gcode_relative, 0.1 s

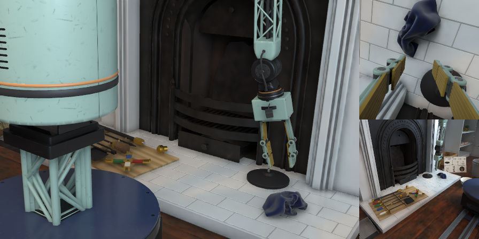R 788 -253 201, 12 -21 -97, -11 97 -22, 65. Base. Camera -618 -772 794, 79 54 -30, 57 -82 3

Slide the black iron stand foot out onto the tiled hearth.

G91 G1 X2.9 Y2.1 Z-0.6 A2.1 B-0.6 C-4.6 S60.6
